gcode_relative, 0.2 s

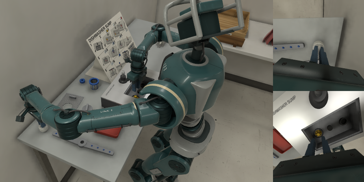R 295 -18 111, -1 0 -100, -8 -100 0, 22. L 555 406 46, 0 -1 -100, 100 -7 0, 7. Base. Camera -138 725 913, 36 -62 -69, -84 -55 6

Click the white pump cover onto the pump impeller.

T2 G91 G1 X0.2 Y0.0 Z12.2 A0.0 B0.0 C0.0 S0.0
